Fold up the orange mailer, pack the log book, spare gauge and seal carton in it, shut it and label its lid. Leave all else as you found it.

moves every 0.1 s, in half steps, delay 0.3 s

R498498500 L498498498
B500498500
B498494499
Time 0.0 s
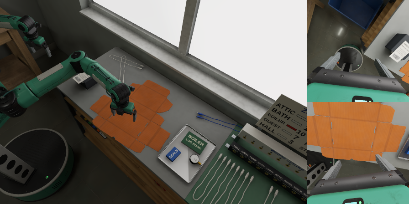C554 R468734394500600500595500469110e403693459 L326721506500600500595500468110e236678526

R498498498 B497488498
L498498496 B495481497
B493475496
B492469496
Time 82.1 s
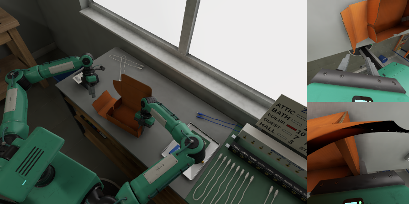C554 R489769389478591465584500446009e547694330 L415739435505586450554455429050e327702430

L479520504487468507500e471516489
L488526503485468506500
L494532501485468508500
L498548500489474507500
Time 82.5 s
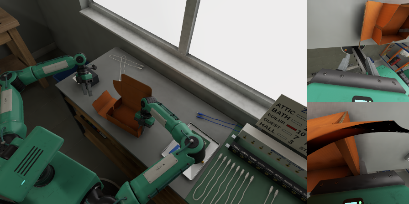C554 R489769389478591465584500446009e547694330 L408741436513581443573453451050e318703427

L502562498494482503500
L502544498496490502500
hold
L500500498
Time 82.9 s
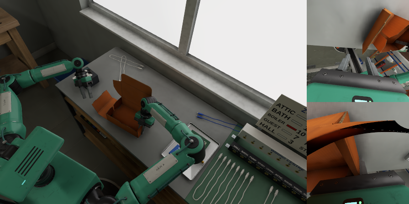C554 R489769389478591465584500446009e547694330 L407750437522576439584453472050e313707425

hold
hold
hold
L502498498
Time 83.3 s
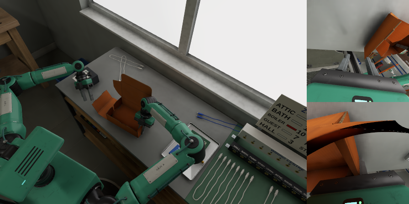C554 R489769389478591465584500446009e547694330 L407754437524575438585453475050e313710425

hold
L502496498
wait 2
L500500498
L498508500502502502500
L489528505505504507500
L493540505505504509500e513504506
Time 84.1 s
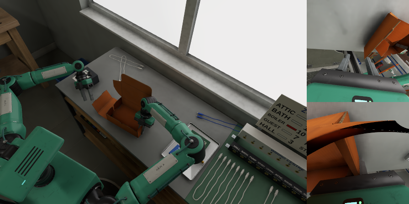C554 R489769389478591465584500446009e547694330 L407754437524575438585453475050e313710425

L508542497505504509500e525504511
L524534485505504507500
L533520478504504504500
L535504478
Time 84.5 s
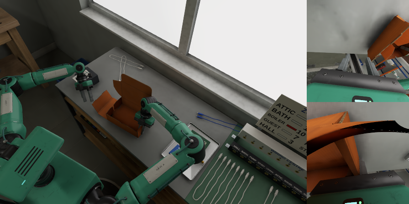C554 R489769389478591465584500446009e547694330 L406760438520577440586457472050e314710425

L533496480502500502500
L528490481500500500500
L528484481498498496500
L526480481495496493500
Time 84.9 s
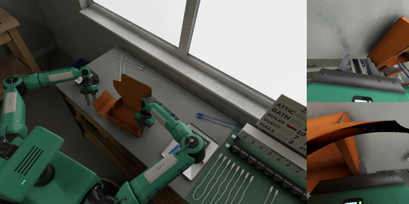C554 R489769389478591465584500446009e547694330 L412765434515579441586460469050e319712427

L526478481493494491500
L529478479493494489500
L531478477493492487500e500500500
L535480474493492489500
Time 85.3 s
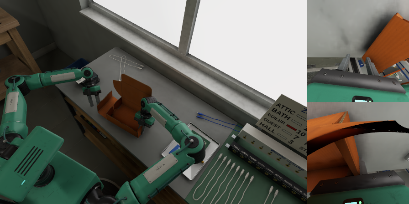C554 R489769389478591465584500446009e547694330 L418761430518578440586458471050e322712428

L537482474
L539484474
L540486472
L542492473
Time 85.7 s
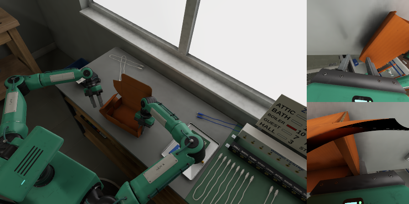C554 R489769389478591465584500446009e547694330 L424757426528573438584450478050e321712428

L539496474
L537500476e535496510
L533504478
L531504479
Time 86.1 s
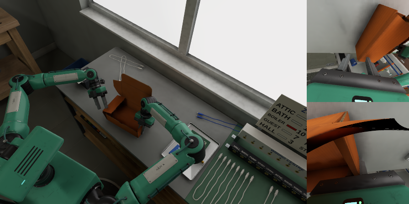C554 R489769389478591465584500446009e547694330 L433754420528573437583449479050e327712430

L526504481
L523506491504504504500
L521510509510510515500
L518510514515514526500
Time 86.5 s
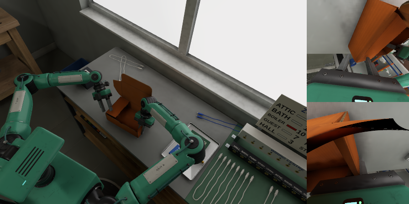C554 R489769389478591465584500446009e547694330 L440754416528573437583449479050e333711432

L511508505519516528500
L504510498519516528500
L500512496519516528500
L499514494517516526500e558474501
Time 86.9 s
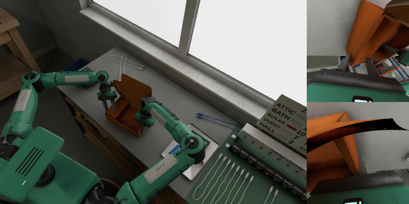C554 R489769389478591465584500446009e547694330 L444756416516579441586460470051e344709434

L499516494515516524500e555476498
L498520496514514522500
L498522498512510518500
L498520500509506511490
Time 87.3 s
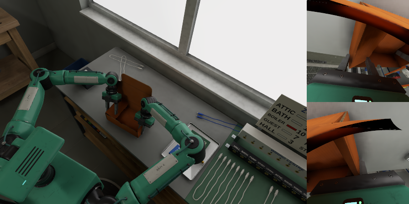C554 R489769389478591465584500446009e547694330 L445758416492587452588483455051e357702434

L494520501503504506487
L492518503500500502490
L492518503500498498490
L492516503500500498490
